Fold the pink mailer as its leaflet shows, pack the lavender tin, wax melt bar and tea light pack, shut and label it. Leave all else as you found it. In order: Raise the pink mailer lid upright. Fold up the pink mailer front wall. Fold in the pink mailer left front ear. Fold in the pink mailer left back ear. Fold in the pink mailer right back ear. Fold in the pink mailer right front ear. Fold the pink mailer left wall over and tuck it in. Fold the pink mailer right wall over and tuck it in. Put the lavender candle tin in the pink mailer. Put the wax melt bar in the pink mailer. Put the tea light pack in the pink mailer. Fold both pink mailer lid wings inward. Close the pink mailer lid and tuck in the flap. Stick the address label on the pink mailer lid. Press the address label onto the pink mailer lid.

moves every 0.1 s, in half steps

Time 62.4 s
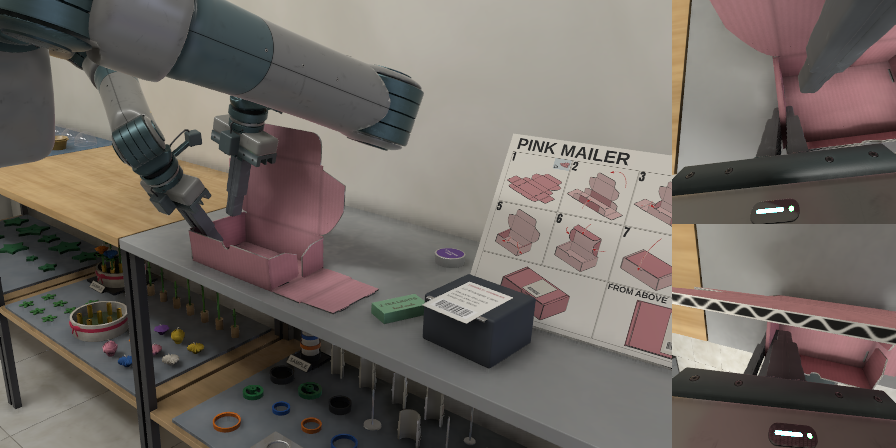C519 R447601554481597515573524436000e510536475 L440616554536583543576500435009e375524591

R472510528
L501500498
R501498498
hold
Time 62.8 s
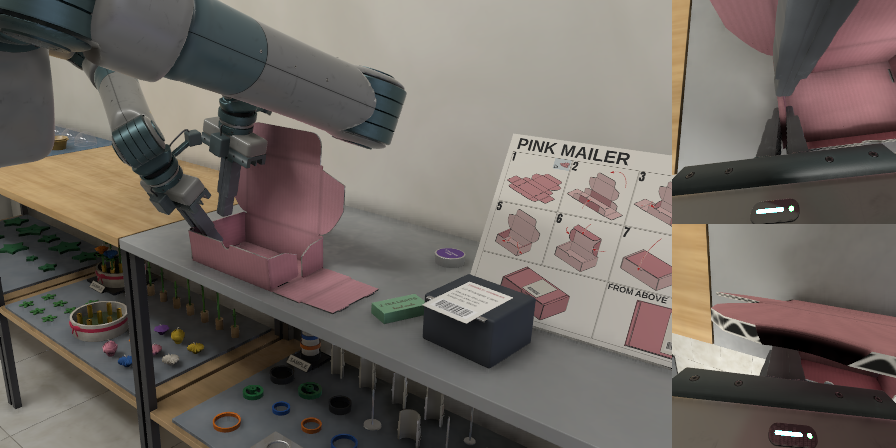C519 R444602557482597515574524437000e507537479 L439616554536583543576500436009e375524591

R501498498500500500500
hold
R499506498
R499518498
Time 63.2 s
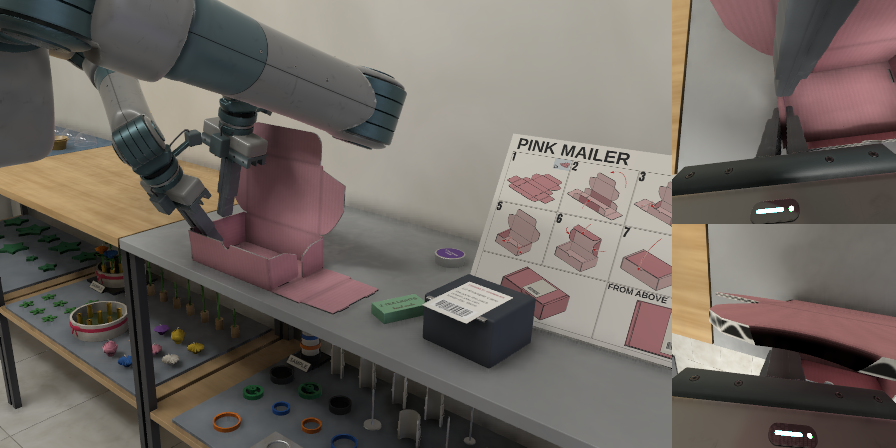C519 R444603557482597515574524437000e507537479 L439616554536583543576500436009e375524591

R499526498
R501526498
R503524497
R502530494
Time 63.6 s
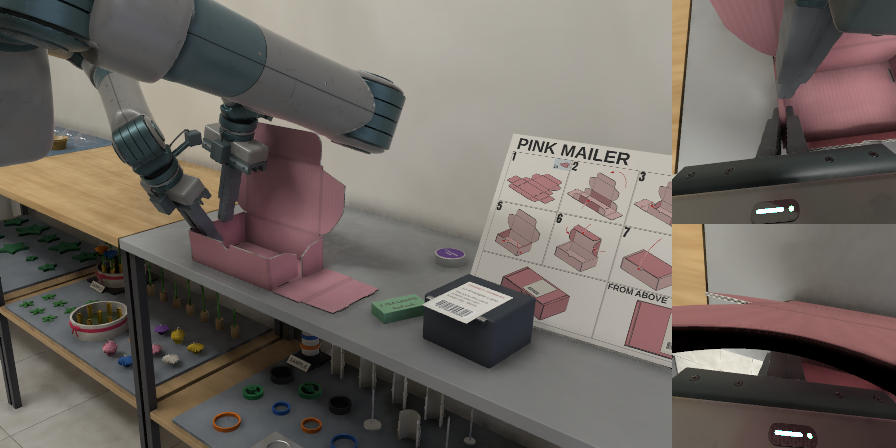C519 R444605557481597516574524437000e506538478 L439616554536583543576500436009e375524591

R504536493
R504544493
R504548491
hold
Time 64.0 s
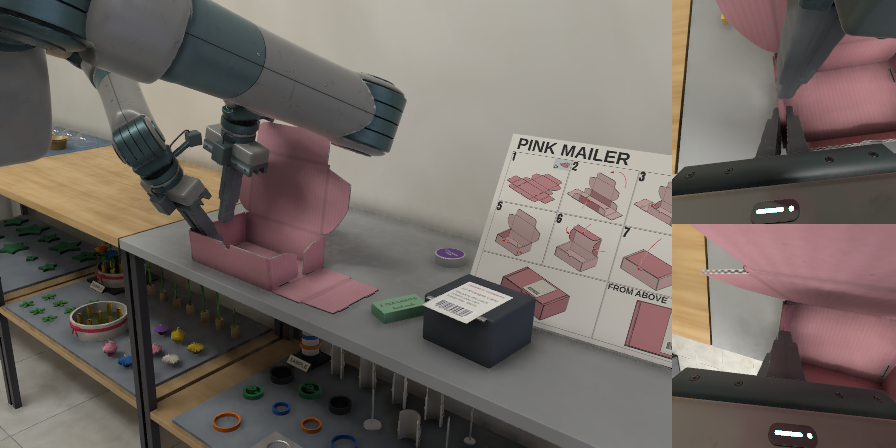C519 R444606557480596517574527438000e507539477 L439616554536583543577500436009e375524591

L501500498498500499508
hold
hold
hold
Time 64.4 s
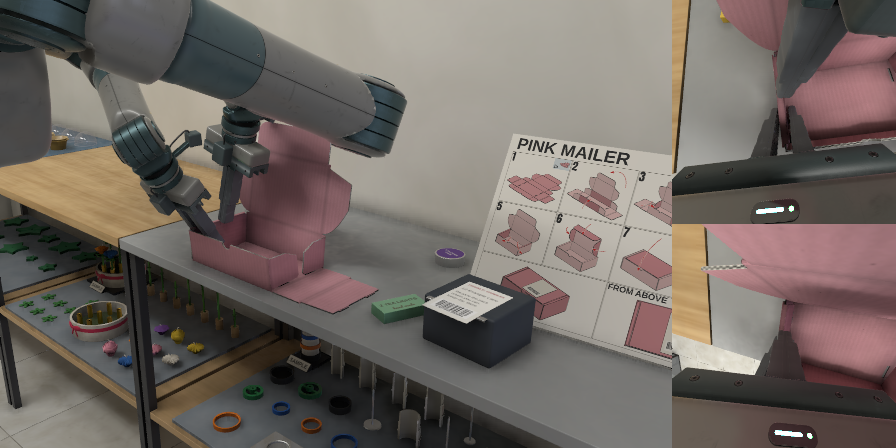C519 R444606557479596518574527438000e507539476 L439616554536583542577500436017e375525591

hold
hold
hold
hold
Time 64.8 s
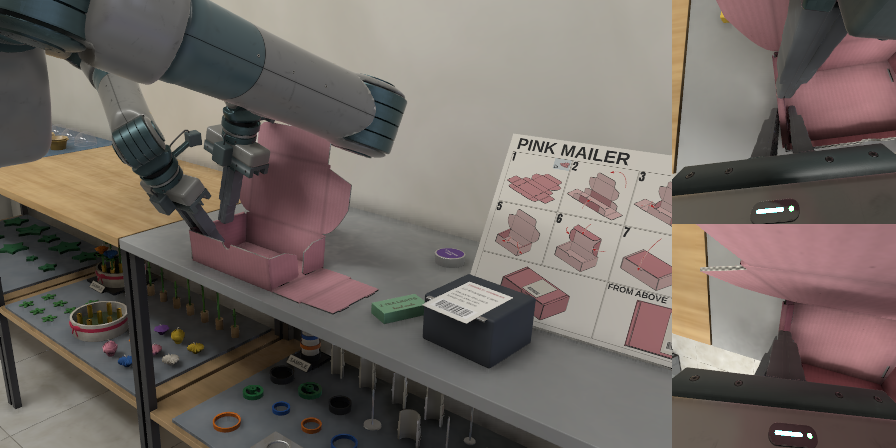C519 R444606557479596517574527438000e507539476 L439616554536583542577500436017e375524591

hold
hold
L499498504
hold
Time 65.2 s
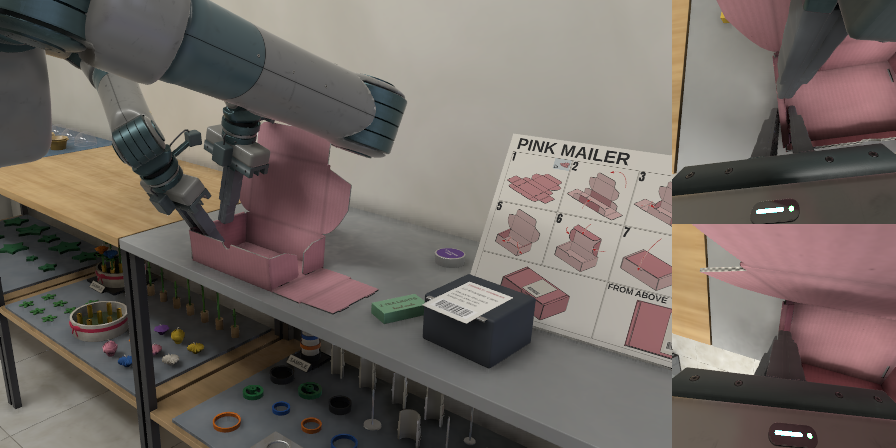C519 R444606557479596517574527438000e507539476 L439616554536583542577500436017e375524591

hold
hold
hold
hold
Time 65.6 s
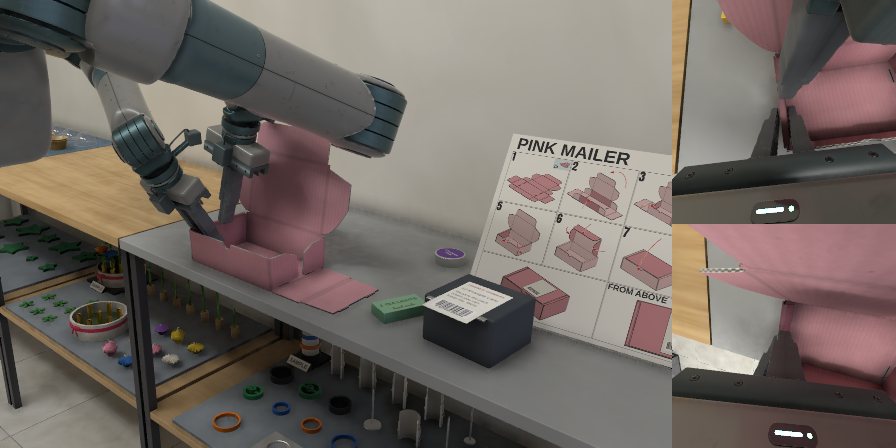C519 R444606557479596517574527438000e507539476 L439616554536583542577500436017e375524591

hold
hold
hold
hold
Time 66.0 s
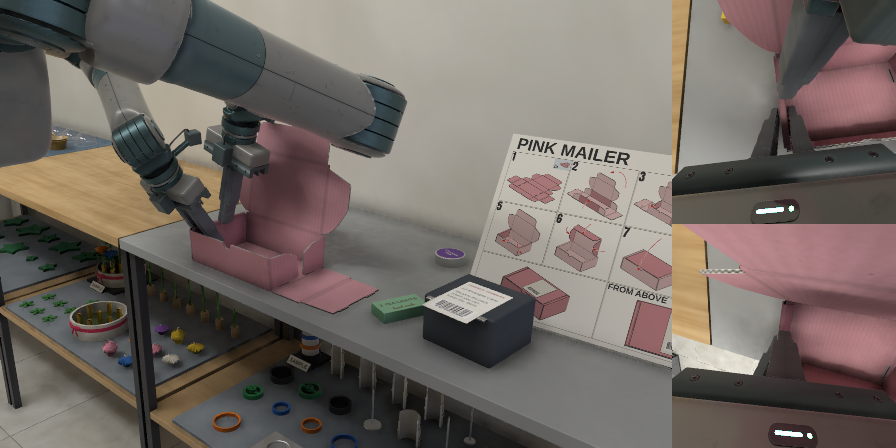C519 R444606557479596517574527438000e507539476 L439616554536583542577500436017e375524591

hold
hold
R501514496 L502502501500500500493
R502488494 L502502501500500500483
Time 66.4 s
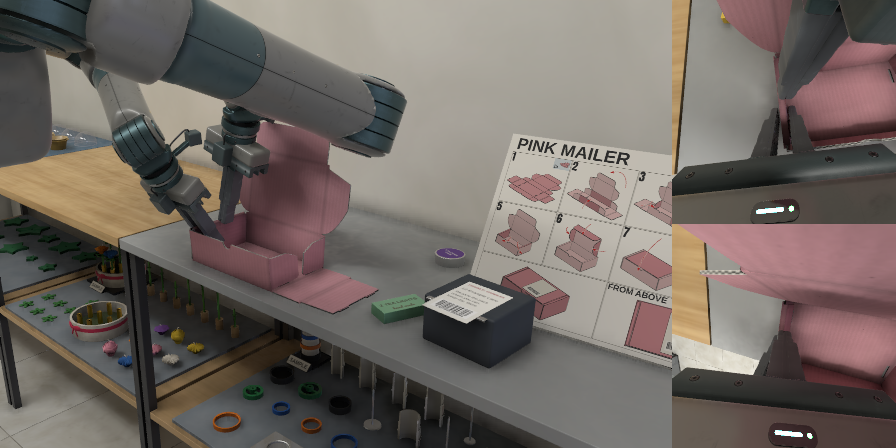C519 R444606557480597517574526438000e507539477 L440616554536583542576499436009e375524591

R519468474494500492500 L500500500
R542452449492500490500
R564452428491500487500 L499502498
R579464417490500489500 L499506496
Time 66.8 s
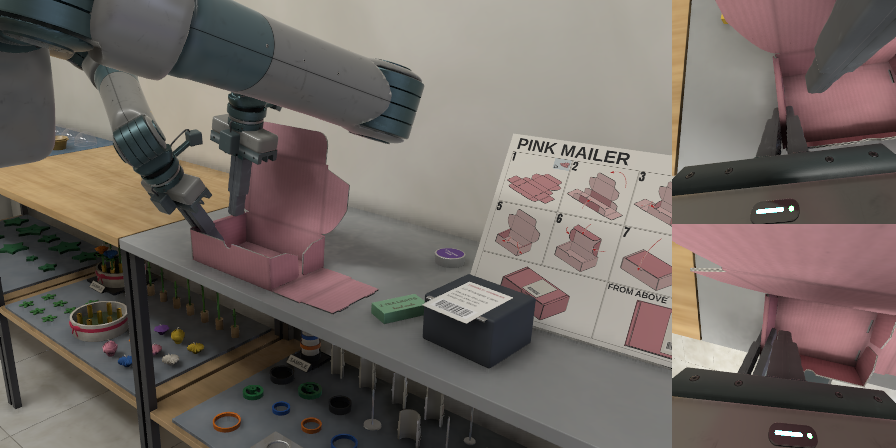C519 R450600551485598513575520437000e512534474 L440616555536583542576499436009e375524591

R586480415490500489500 L499508498
R590492416492500492500 L499510498
R592500417492500492500
R592500417492500492500
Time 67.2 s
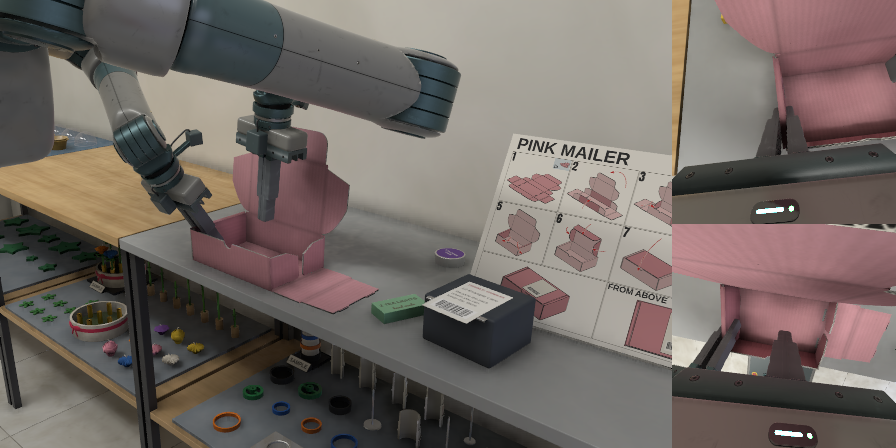C519 R468597534491599508576512436000e522529461 L440616555536583542576500436009e375524591

R590500416492500492500
R590500416492500492500
R590502416492500492500
R590504418492500492500
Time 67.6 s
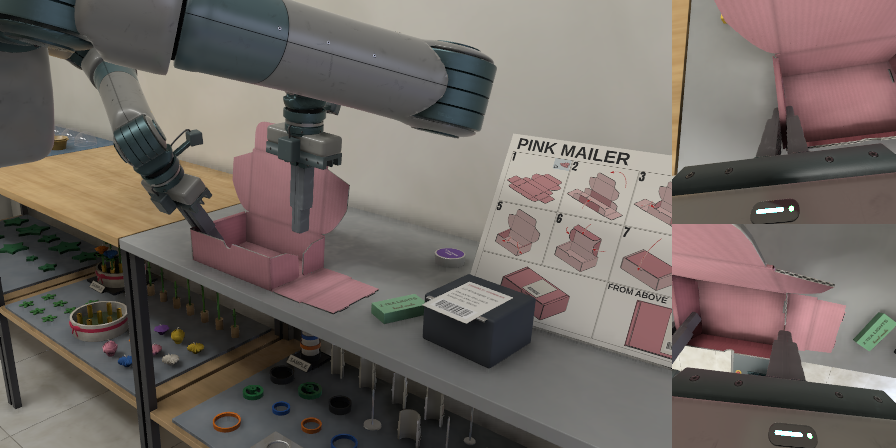C519 R485598520496600504576505436000e529526446 L440616555536583542576500436009e375524591

R590508418494500492500
R589518420493500494500
R582538424495500495500
R572560432
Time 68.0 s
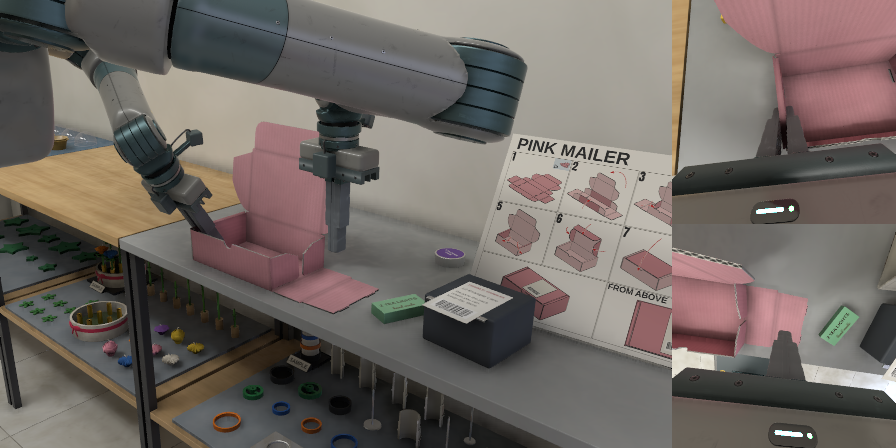C519 R500602506499600501577501436000e533524430 L440616555536583542576500436009e375524591

R564580438
R557584447
R538560465
R517530484
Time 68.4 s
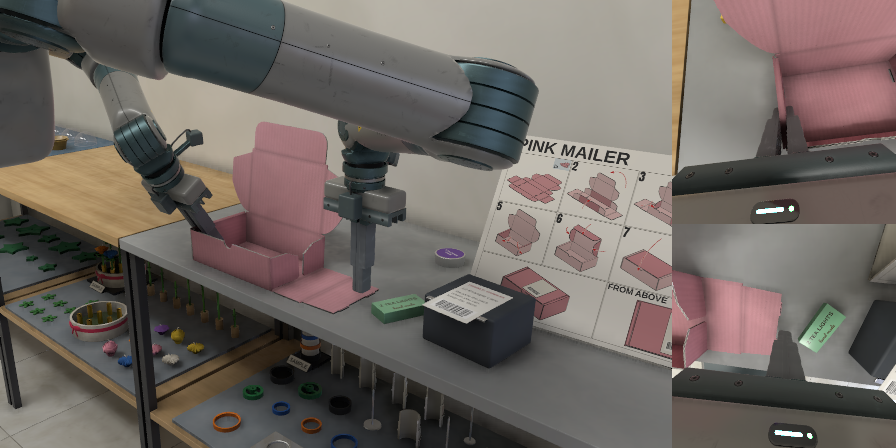C519 R509615498500600500577500436000e533528419 L440616555536583542576500436009e374524591

hold
R498500499
hold
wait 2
R498496499
